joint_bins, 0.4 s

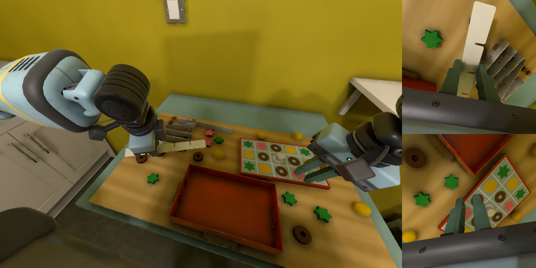R joints 135 52 -89 124 -81 78 -80, 452 -163 114, 14 25 -96, 45 85 29, 14. L joints 134 52 -92 130 84 -94 11, 448 225 92, 25 11 -96, 88 39 28, 26. Torso joints 324. Base. Head 15 44. Camera 220 22 408, 70 19 -69, 27 -96 0

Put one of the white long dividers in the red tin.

123 125 134 127 128 116 118 33 126 118 131 131 113 140 86 48 128 128 128 128 128 128
